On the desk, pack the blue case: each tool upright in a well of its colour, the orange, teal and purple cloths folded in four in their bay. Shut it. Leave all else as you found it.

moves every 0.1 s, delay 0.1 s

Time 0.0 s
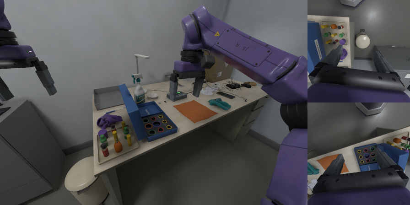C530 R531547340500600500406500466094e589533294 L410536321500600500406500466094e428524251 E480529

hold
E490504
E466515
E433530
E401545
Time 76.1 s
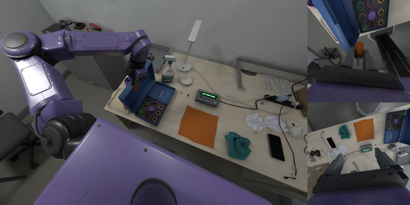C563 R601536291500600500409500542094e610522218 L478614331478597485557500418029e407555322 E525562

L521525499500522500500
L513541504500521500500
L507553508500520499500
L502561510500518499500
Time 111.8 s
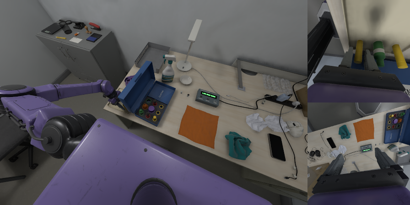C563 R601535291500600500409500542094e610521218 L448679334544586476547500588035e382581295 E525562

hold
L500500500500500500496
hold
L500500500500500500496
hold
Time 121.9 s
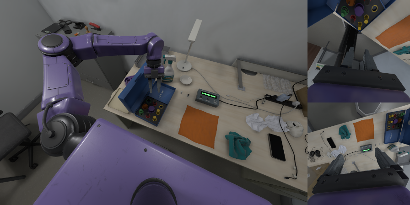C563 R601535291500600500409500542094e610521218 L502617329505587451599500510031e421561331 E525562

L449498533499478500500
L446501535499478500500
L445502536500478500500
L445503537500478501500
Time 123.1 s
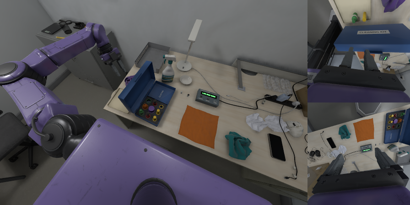C563 R601535291500600500409500542094e610521218 L453620362538586466566500575034e390570308 E525562

L503554502501488501500
L511560498501489501500
L515563495500490500500
L516564494500491500500
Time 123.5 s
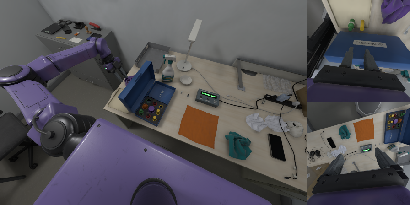C563 R601535291500600500409500542094e610521218 L453638363541587472556500583034e389572307 E525562

L515563494500492500500
L514561495501493500500
L510557496501495500500e512511512
L508552496
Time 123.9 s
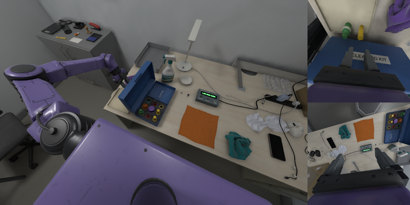C563 R601535291500600500409500542094e610521218 L458658361544587475548501588034e392574311 E525562

L505547497
L503542498
L501535499
L501527500
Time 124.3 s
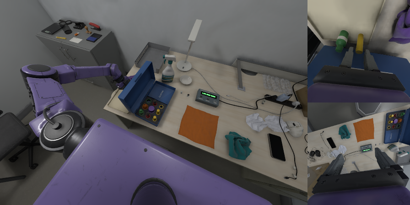C563 R601535291500600500409500542094e610521218 L459673361544587476547500588034e396578315 E525562

L500518500
L500510500
hold
hold
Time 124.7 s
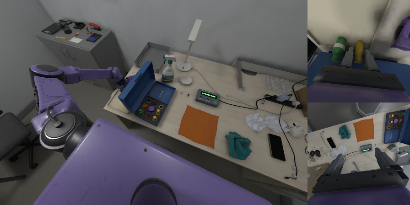C563 R601535291500600500409500542094e610521218 L459679361544587477547500588034e399580318 E525562

hold
L500500500500500500496
hold
L500500500500500500496
hold
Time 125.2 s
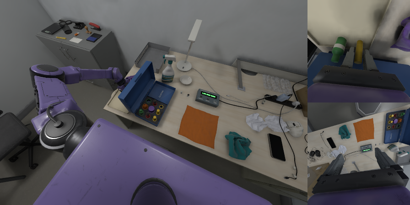C563 R601535291500600500409500542094e610521218 L459680361544587477547500588030e399580318 E525562

L500500500500500500496
hold
L500500500500500500496
hold
L500500500500500500496
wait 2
L500498500
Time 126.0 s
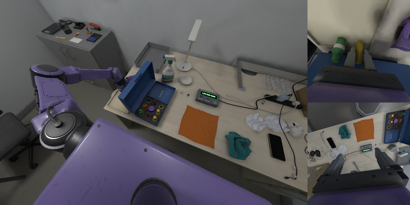C563 R601535291500600500409500542094e610521218 L459680361544587477547500588024e399580318 E525562

L500496500
L500488500
L499479500
L499468500
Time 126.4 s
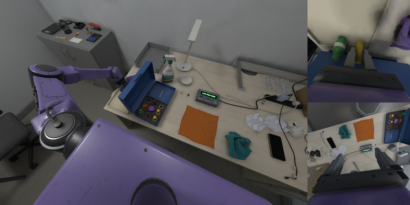C563 R601535291500600500409500542094e610521218 L459677361544587477547500589024e398580317 E525562

L497458501
L494451503
L490446506
L485444509
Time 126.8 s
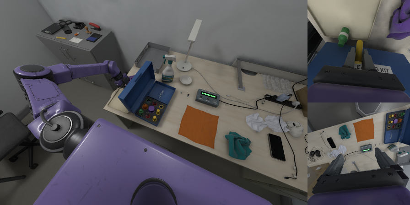C563 R601535291500600500409500542094e610521218 L458664362544587477546500589024e394576313 E525562

L481442511
L478440512
L479439511499502500500
L485439509499505500500
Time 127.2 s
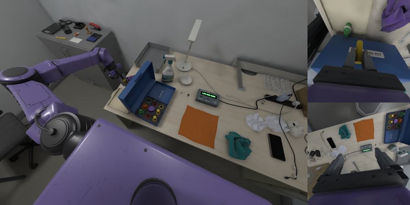C563 R601535291500600500409500542094e610521218 L452645365544587477546500589024e389574308 E525562

L493438506500509500500
L503438501500513500500
L512439497500517500500
L522445492499520500500
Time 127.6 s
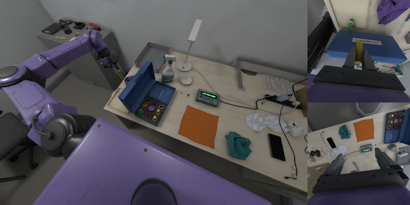C563 R601535291500600500409500542094e610521218 L450625367542587473555499583024e388572307 E525562

L529454488499522500500
L538469482499523500500
L546482477500523500500
L552493472500524500500e523490522
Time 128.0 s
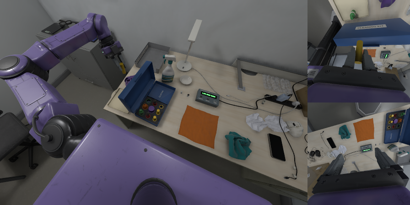C563 R601535291500600500409500542094e610521218 L459611363534587463574500568024e393567312 E525562

L555498470500524500500e526492523
L556501469500524500500e530493525
L556502470500523499500
L556502470500523499500
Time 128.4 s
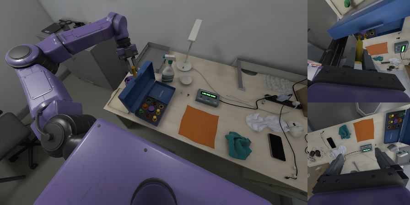C563 R601535291500600500409500542094e610521218 L477610353522587456589501545024e401563320 E525562

L556502470499523499500
L556503469500524500500
L556503470500524500500
L555504471500524499500
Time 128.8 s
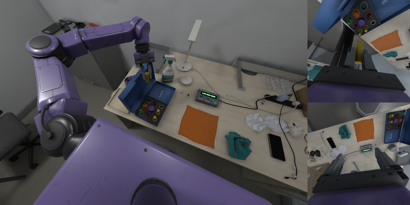C563 R601535291500600500409500543094e610521218 L495611343510587451598501520024e415560328 E525562

L553507473500523499500
L545516478500521499500
L534527483500519500500
L521542491500517500500
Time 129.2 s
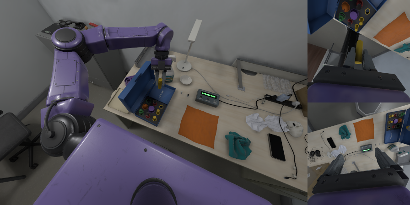C563 R601535291500600500409500542094e610521218 L511614335497587450600500494024e432558334 E525562

L511553497500515499500
L504561501500514499500
L501565503500512499500
L500566503501509500500
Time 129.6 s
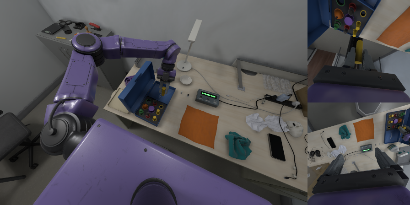C563 R601535291500600500409500542094e610521218 L516631333488586451597500477024e443564336 E525562

L500566502501506500500
L500563501
L500560500
L500555500
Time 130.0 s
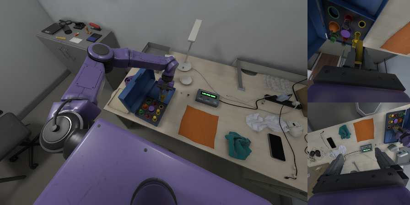C563 R601535291500600500409500542094e610521218 L516653334485586452595500470024e449573337 E525562

L500549500
L499540500
L499532500
L499521500
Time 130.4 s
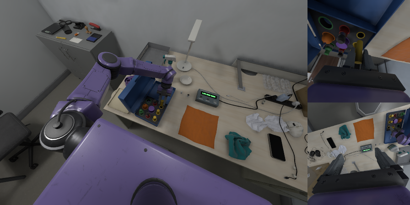C563 R601535291500600500409500542094e610521218 L516668334485586452595500470024e453582336 E525562

L500512500
hold
hold
hold
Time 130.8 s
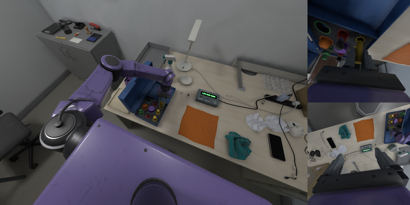C563 R601535291500600500409500542094e610521218 L516672334485587452595500470024e454585336 E525562

hold
L500500500
L500501500
L500504500
L500508500
L500512500
L500515500
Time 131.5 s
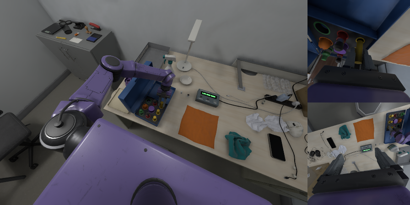C563 R601535291500600500409500542094e610521218 L516673334485587452595500470024e454586336 E525562

L501515500
L501513500
L501509500
hold
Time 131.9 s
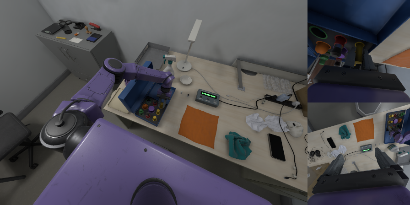C563 R601535291500600500409500542094e610521218 L516678334485587452595500470024e456588335 E525562

hold
L500501500
hold
hold
hold
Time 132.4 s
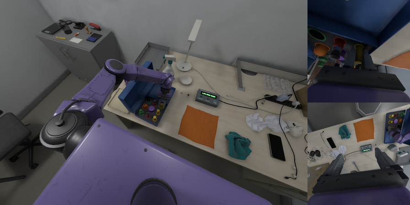C563 R601535291500600500409500542094e610521218 L516680334485587452595500470024e457589335 E525562

L499500500500500500510
L499500500500501500507
hold
hold
hold
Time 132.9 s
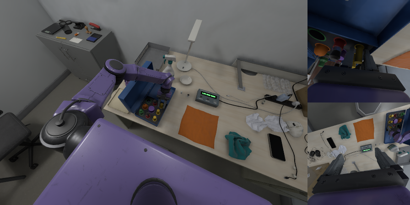C563 R601535291500600500409500542094e610521218 L516680334485587453595500469031e457589335 E525562

hold
L500498500
L500495500
L500487500
L500478500
L500466499
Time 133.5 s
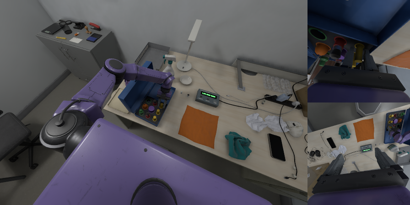C563 R601535291500600500409500542094e610521218 L516678334485587453595500469031e456588335 E525562

L500456500
L500448500
L500442500
L500438499
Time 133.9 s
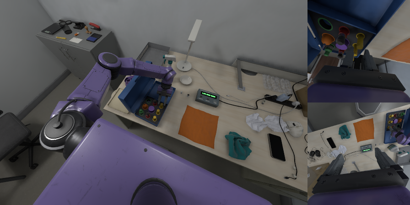C563 R601535291500600500409500542094e610521218 L516666334485587453595500469031e452581336 E525562

L500436499499499500500
L498435499499498500500e485472500
L496436498499496500500
L491441497500491501500
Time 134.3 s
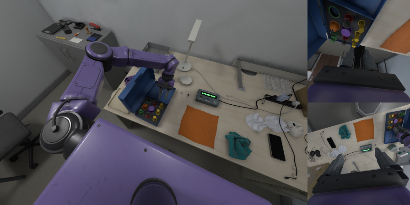C563 R601535291500600500409500542094e610521218 L516645334486587453595500470031e448570337 E525562

L487447496500486501500
L482453495500481500500
L478458496500478500500
L472465499500477500500
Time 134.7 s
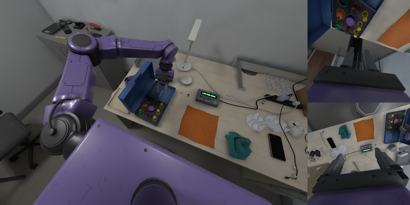C563 R601535291500600500409500542094e609521218 L512627333492587452599500483031e438563336 E525562

L465473505500476500504
L455484511500476501500
L448492517501477501500
L442498521501477501500
